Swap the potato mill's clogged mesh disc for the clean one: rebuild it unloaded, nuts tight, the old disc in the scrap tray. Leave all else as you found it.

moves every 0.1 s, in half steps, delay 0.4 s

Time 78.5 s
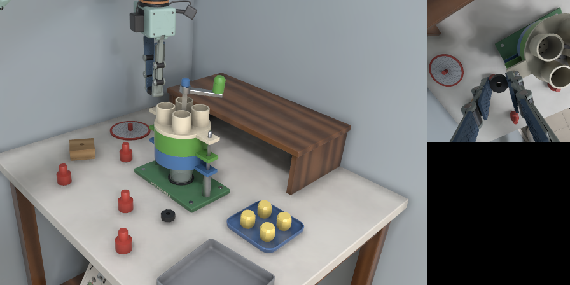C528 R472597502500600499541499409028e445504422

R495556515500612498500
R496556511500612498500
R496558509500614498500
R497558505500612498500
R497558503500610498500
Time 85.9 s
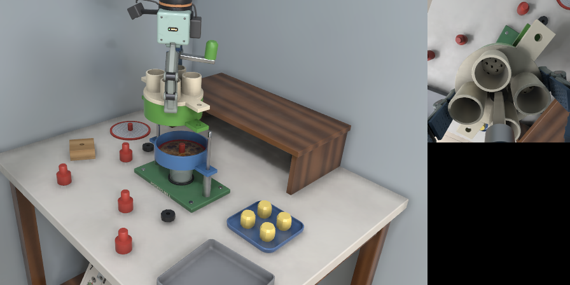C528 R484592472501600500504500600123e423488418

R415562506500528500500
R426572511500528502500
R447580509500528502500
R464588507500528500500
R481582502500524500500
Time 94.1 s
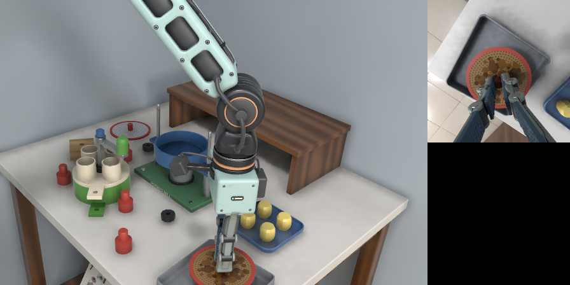C528 R513629396499600500487500599013e451498396

R496540499500500500500
R500536500
R500528500
R500514502
hold
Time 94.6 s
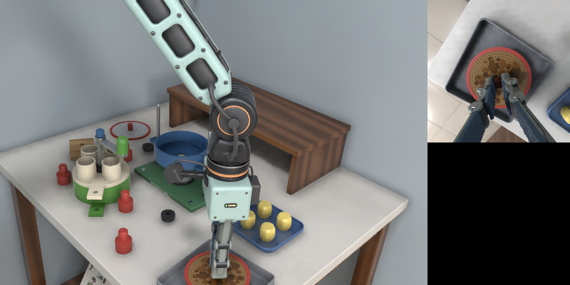C528 R511634396500600499488501599013e452499396

hold
R500506500500500500519
hold
hold
R500500502
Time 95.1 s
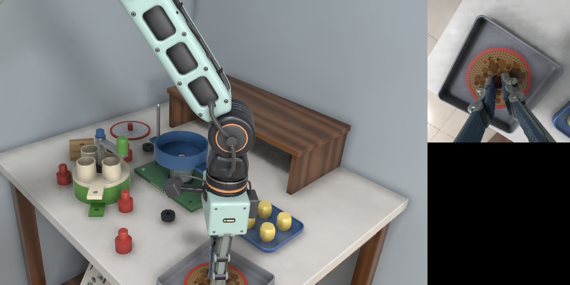C528 R511639396500600500487500599013e455502396

hold
hold
hold
hold
R500478500
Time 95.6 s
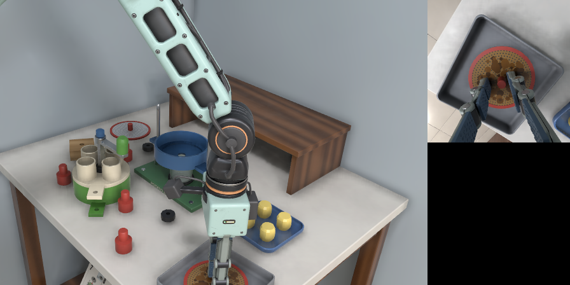C528 R511640396500600500487500599032e456502396

R497450503500498500500
R490420516500490500500
R480408535500484500500
R467416560500480500500
R454436582500478502500
R445460597500478502500
R441474606500478500500
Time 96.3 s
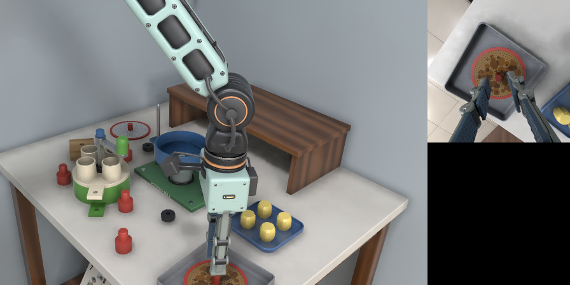C528 R509624400500600500481500598032e446494396

R439486606500478500500
R441492606500478502500
R440496610500478502500
R442498610502478500500
R446500609502478500500
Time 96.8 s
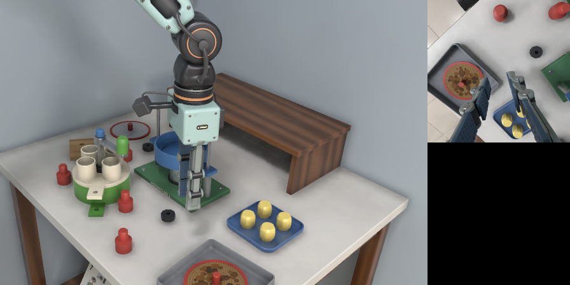C528 R494613425501600500461501592032e432486402

R448498612502478500500
R450498612500480502500
R451498614500478500500
R455500613502478500500
R457498616502478500500
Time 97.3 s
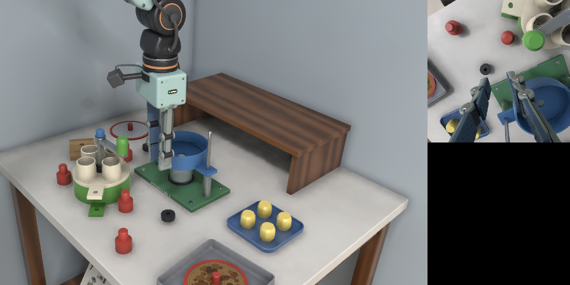C528 R480613452500600499444501583032e427487410

R461498616502478500500
R462498619502478500500
R465500615502478500500
R466502620502478500500
R468506620500478500500
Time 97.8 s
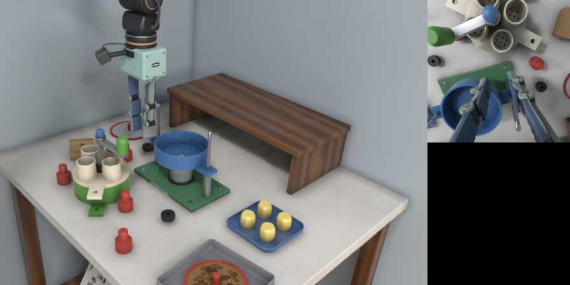C528 R467612484500600499428501570032e425492423

R468514620502478500503
R467528616502478498500
R471540608502478498500
R477560589502480500500
R484576566502482500500
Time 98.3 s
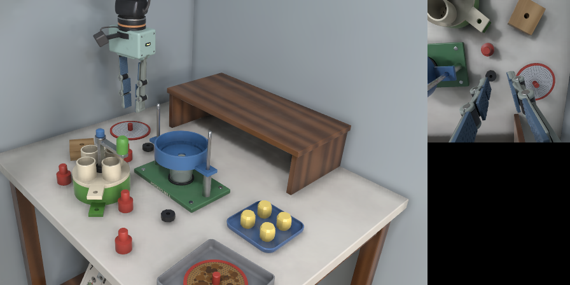C528 R458613516500600499416500554032e425506441

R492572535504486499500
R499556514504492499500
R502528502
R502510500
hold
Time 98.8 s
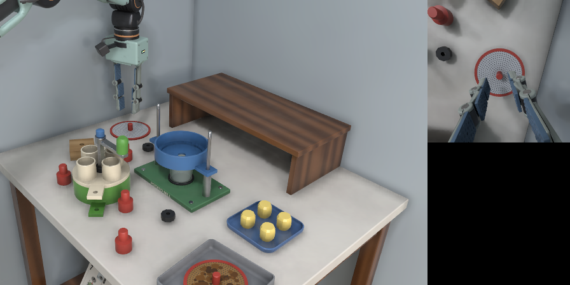C528 R451628539500600498407500537035e424533459

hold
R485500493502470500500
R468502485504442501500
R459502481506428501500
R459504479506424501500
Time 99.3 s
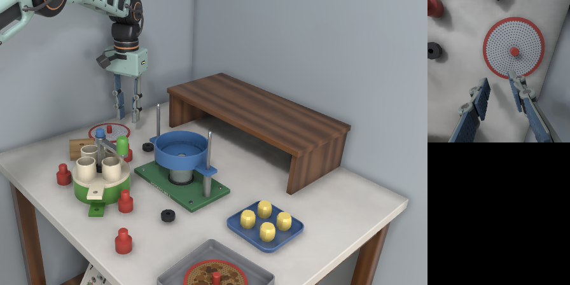C528 R451633540500600500406500535035e424538460

R463502482504432501500
R468502485504446501500
R483502492502468500500
hold
hold
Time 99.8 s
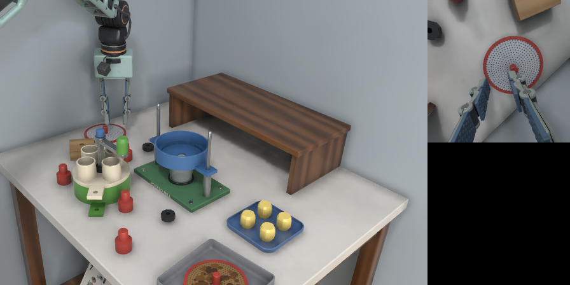C528 R442634535499600504402499479035e425528456

hold
R489510496500500500500
R479520492500498500500
R483526492
R495524497500500500465
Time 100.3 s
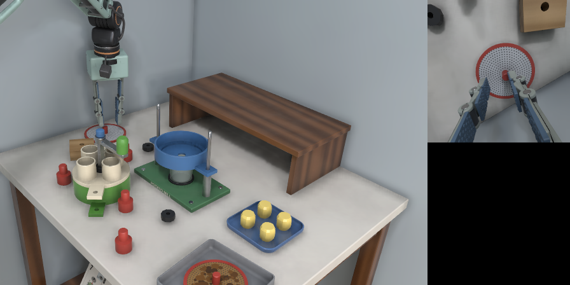C528 R439634534498600505408500460035e426525454

R500516500
R500506500
hold
hold
hold
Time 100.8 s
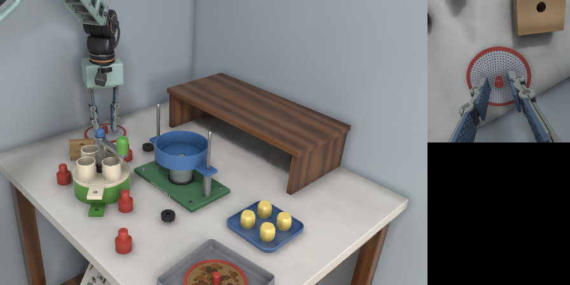C528 R436640533498600505409500460029e425525455

hold
hold
R502468498500508500500
R508434491500516500500
R523408478500526500500
R537402463498532500500
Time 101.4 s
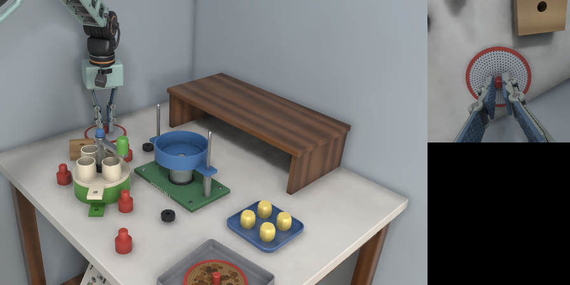C528 R436640533498600505409500460013e425526455

R550402449498536502500
R560408439498538502500
R565420434498538502500
R566426430498536500500
R571430427498536500500
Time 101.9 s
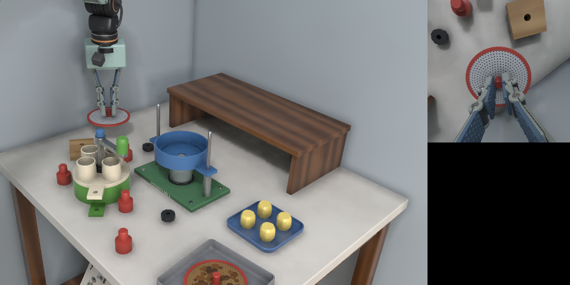C528 R440623528499600505403500476013e424514448

R574434424498538500500
R578440423498538500500
R576448422498536500500
R581458419498536500500
R579476417500536500500
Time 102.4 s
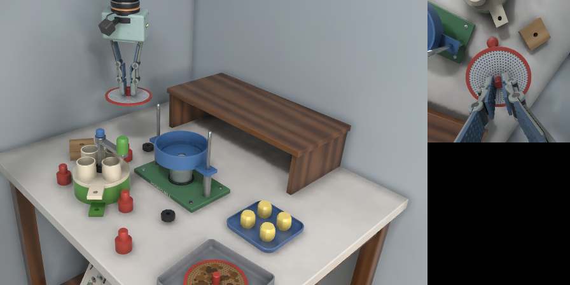C528 R458600510500600505401500511013e425498432

R579512419500538500500
R568548431500536500500
R547582451498534500500
R526592473498530498500
R510580490498524498500
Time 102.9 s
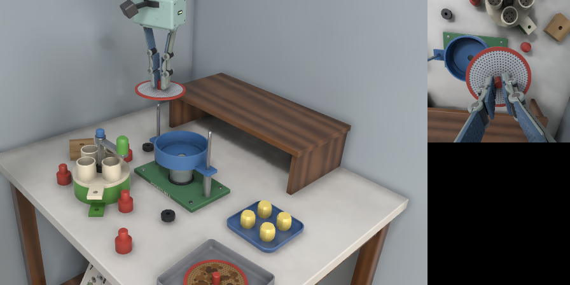C528 R480588488502600504411500545013e427491419

R503560497500516498500
R500532500
hold
hold
R500498500
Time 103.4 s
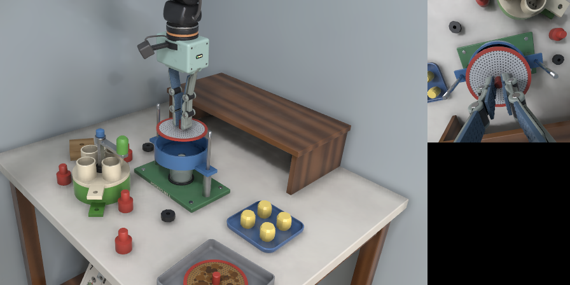C528 R491607477503600503428500569013e434495421

R500500500
R500506500
R500512500
R500514500
R500514500
R500512500
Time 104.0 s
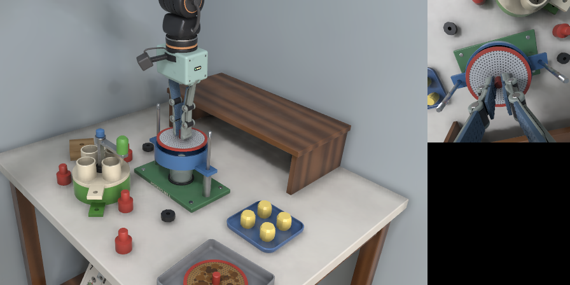C528 R491611477503600503430500571013e434496422

R500510500
hold
R500502500
hold
hold
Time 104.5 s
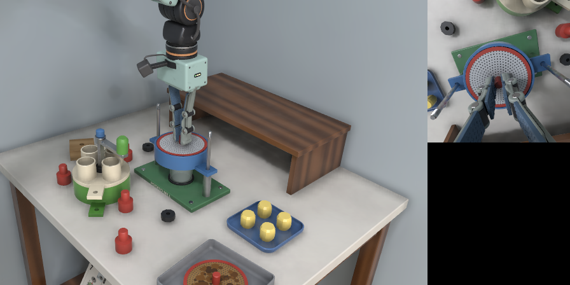C528 R491615477503600503430500571013e435497423

R500512500
R500522500
R500522500
R500514500
R500510500
R500508500
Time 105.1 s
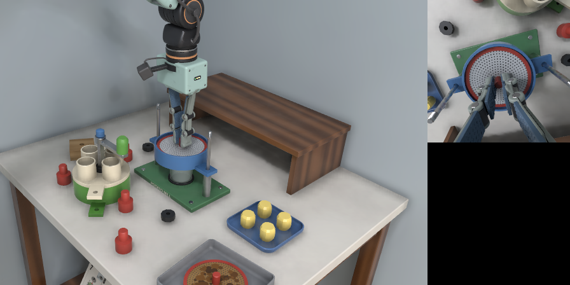C528 R491618477503600503430500571013e436499424

hold
hold
R500504500500500500520
hold
hold
hold
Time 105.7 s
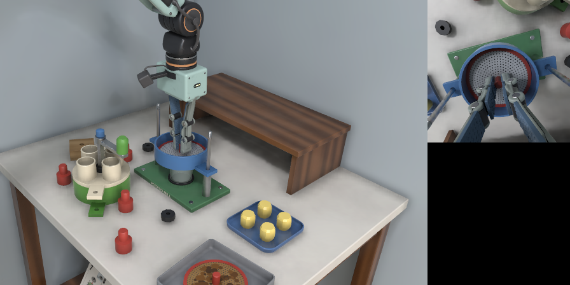C528 R491620477504600504430500571013e437500424

hold
hold
hold
hold
R500474500
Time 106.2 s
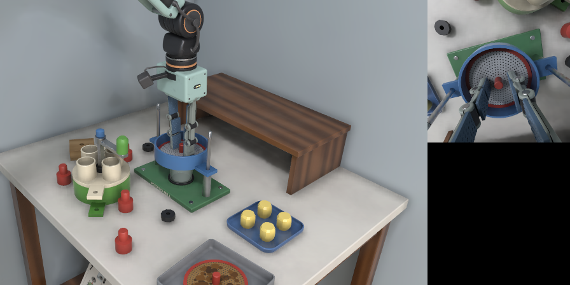C528 R491620477504600504430500571033e437500424

R496446499500504500500
R482424496500526502500
R465418492500548502540
R439428487500560502540
R416442480499562504540
R405464478499562504540
R400480479499562504540
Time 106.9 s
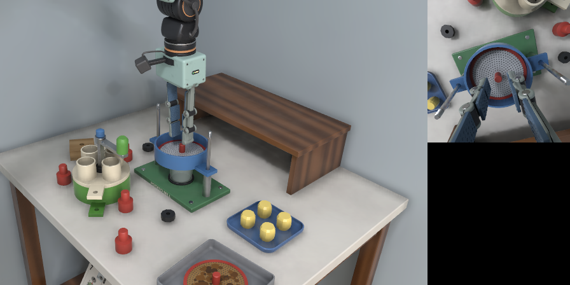C528 R489610476503600503436499577033e433495422

R398502478499562504540
R402524479499562504540
R418554481497564503540
R439576487497562503532
R465586492497556503500
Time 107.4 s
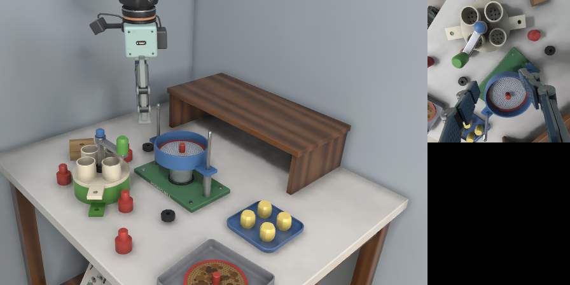C528 R467597471503600502488498599078e415483413

R482582496500548502500
R492566498500534502500
R498546498500520502500
R500524500
hold
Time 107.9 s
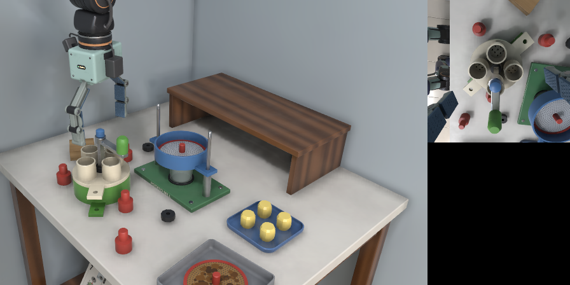C528 R448612467501600500544499590138e408483415

R500500500500500498500
hold
R500500500500500500500
R500502500
R500518500
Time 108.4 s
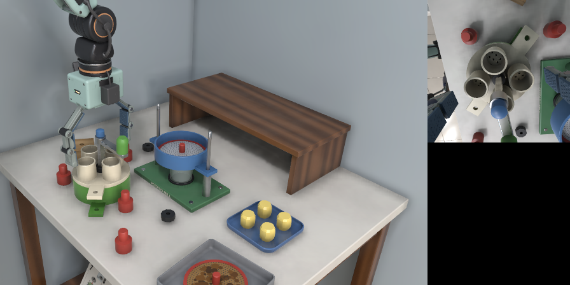C528 R447623467500600500559500581138e411487422

R500536500
R500548500
R498552500
R498546500
R498534500500500500467
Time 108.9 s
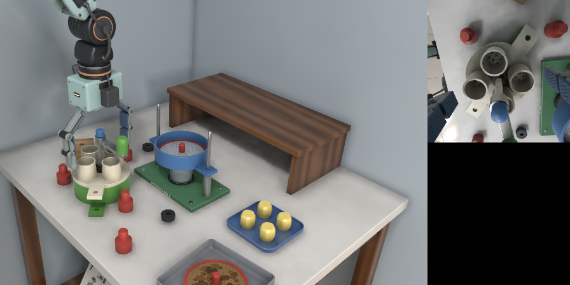C528 R447626467500600500559500581138e411487423

R500518498
hold
R500500500
hold
hold
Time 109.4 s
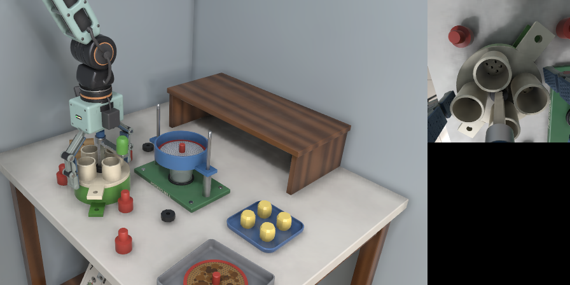C528 R447637467500600500559500581133e415493431

hold
hold
R500472500502494500500
R502440500502486500500
R509408498500480500500
R517390497498474500500
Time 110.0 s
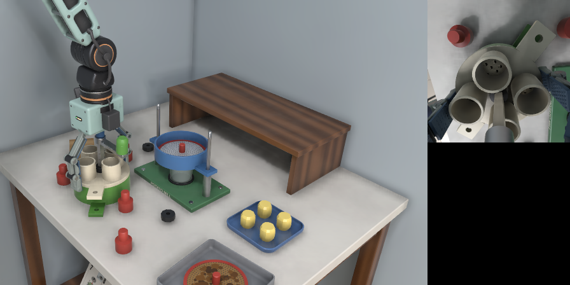C528 R447637467500600500559500581123e416494431

R532386495498472500500
R549390492500470500500
R570410488500470500500
R588430490500470500500
R600442503500470500500
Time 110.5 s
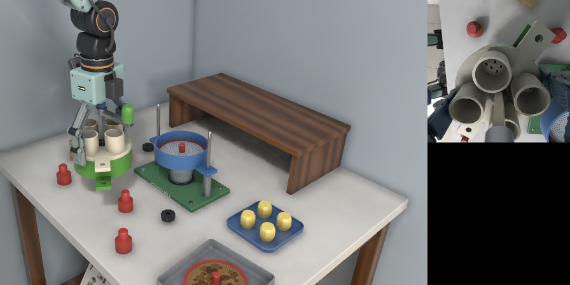C528 R451614466500600500542500591123e410484416

R601446517500470498500
R596448537500470498500
R585454551500472498500
R573474552500476498500
R554496542500480498500
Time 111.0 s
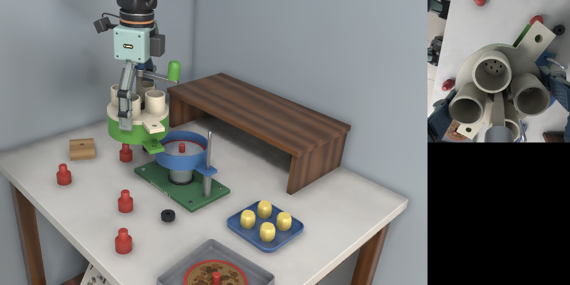C528 R471596465499600500517500599123e415483412

R530512523
R509518506
R500510500
hold
hold
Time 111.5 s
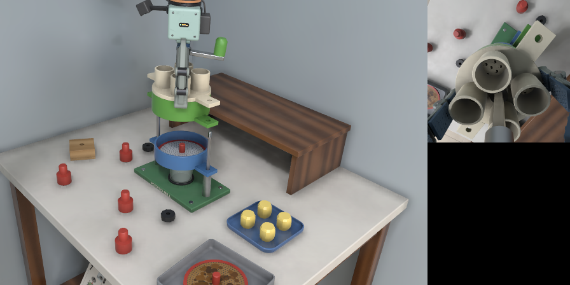C528 R491590477499600499494501600123e428492421

hold
R498502500500498498500
R498508500
R498510500
R500508500
R500504500
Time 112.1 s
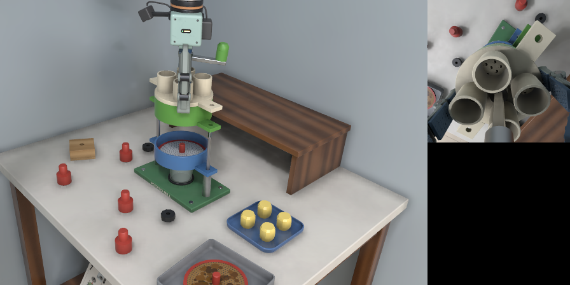C528 R491593477500600500494500600123e429493422

R500500500
R500498500
hold
hold
R500502500
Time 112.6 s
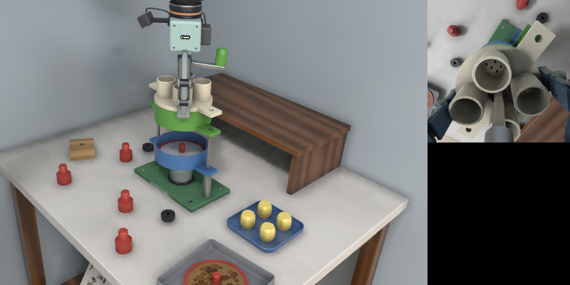C528 R491595477501600500493500600123e429494423

R500508498
R498510498
R498508500
R500504500
R500502500
hold
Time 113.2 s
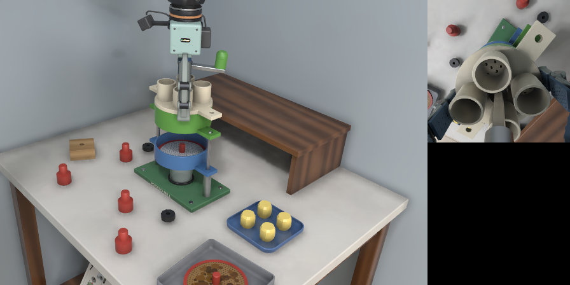C528 R491597477501600500493500600123e429494423

hold
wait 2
R500508500
R500518500
R498526500
R498522500
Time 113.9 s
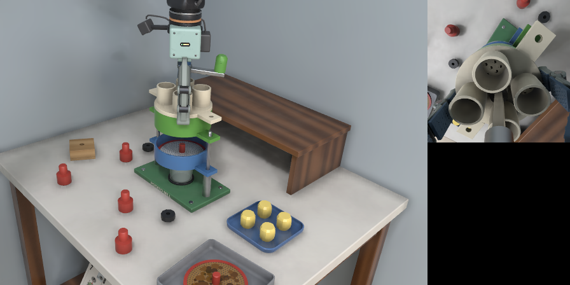C528 R491599477501600500493500600123e430495424

R500518500
R500510500
R500506500
R498502500
hold
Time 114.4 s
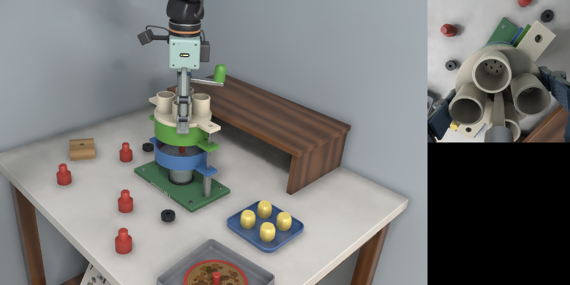C528 R491605477501600500493500600123e431496425

R500496500
hold
hold
R500502498
R500508498
R500510498
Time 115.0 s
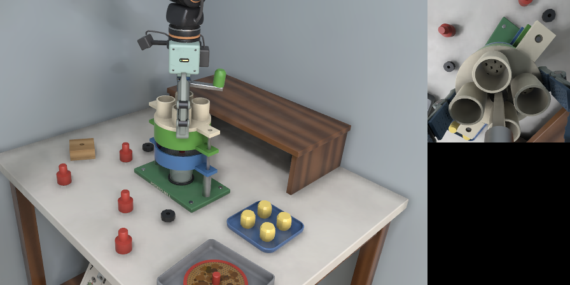C528 R491607477501600500493500600123e431497426

R500510500500500498500
R500508500
R500506500
R500504500
R500502500
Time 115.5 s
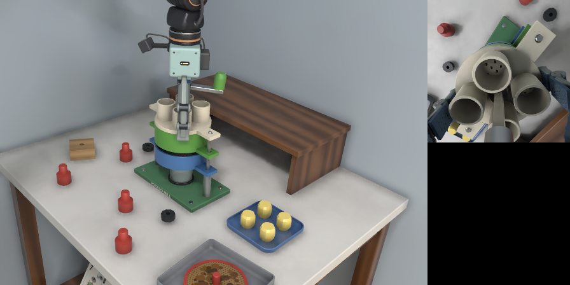C528 R491608477501600500493500600123e432497426

hold
hold
R498504500500500500515
hold
hold
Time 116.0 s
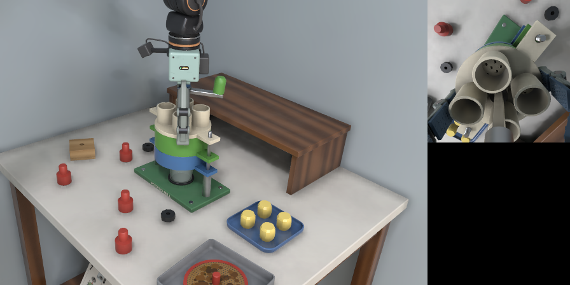C528 R491611477501600500494500600123e432498427

R500500500
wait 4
R500484500
R500464500
R500444500
R500432498500494500500
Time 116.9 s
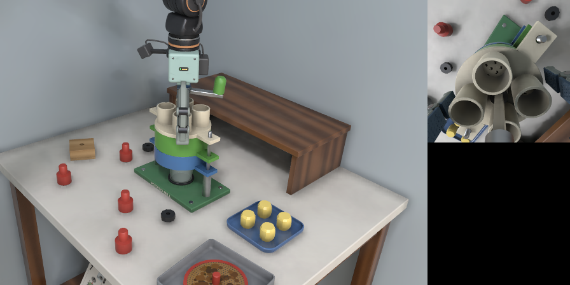C528 R491611477501600500494500600138e432498427

R495410493500472502500
R486400481500448502500
R467440452500434502500
R450498426500432502460
R460542412500434502460
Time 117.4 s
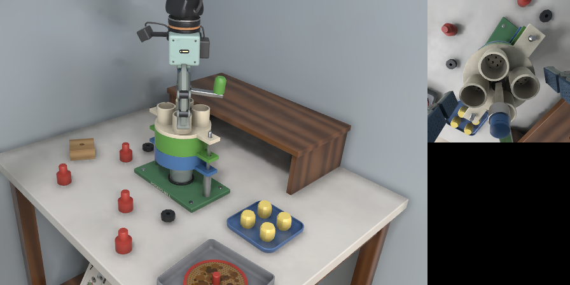C528 R491600477502600500492500600138e429495424

R479564406500434502460
R503578409498432502460
R519584418498432500460
R521598439500434502460
R517610459500434502460
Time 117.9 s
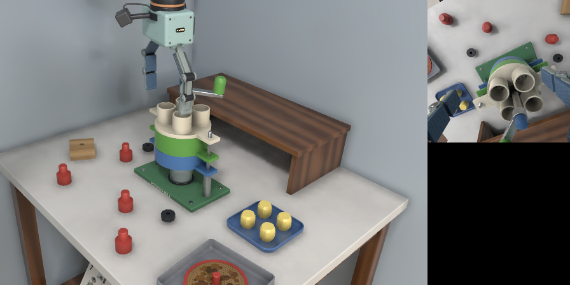C528 R482591462501600501440500580126e422484409

R511610476500438500473
R504602489500442500500
R501578496500458500500
R500556498500474498500
R498528500500488498500
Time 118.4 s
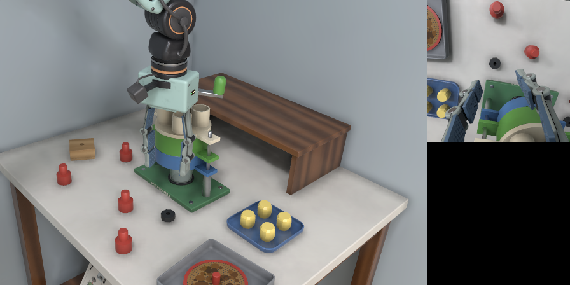C528 R486619443500600500403500523047e436490406

R498510500
hold
hold
R502512500
R502524500500502500500
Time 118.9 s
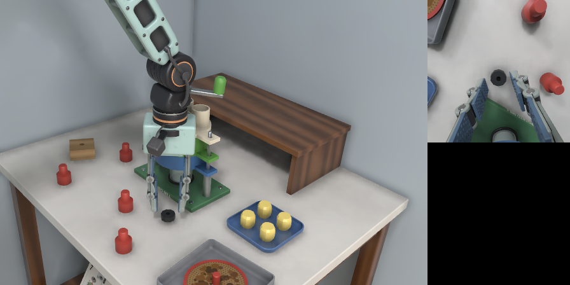C528 R486635441500600500400500495042e444496409

R502528500500504500500
R500522500500504500474
R500512500
hold
hold
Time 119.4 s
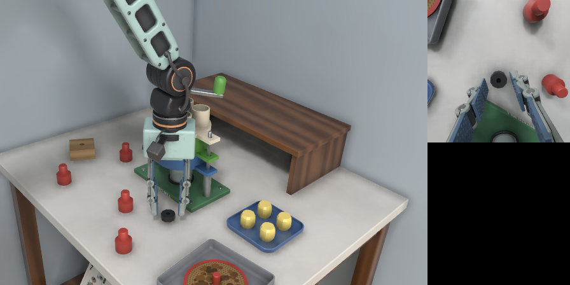C528 R487638442500600500400500495042e445497410

hold
hold
hold
hold
R500470500502472500500
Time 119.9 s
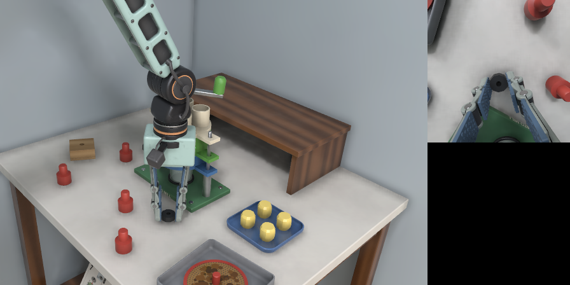C528 R487641442500600500400500497028e447499411

R502438500502442500500
R505412503500416500500
R510404510500400500500
R517398518500390500500
R522402523500388502500
R530410531500390502500
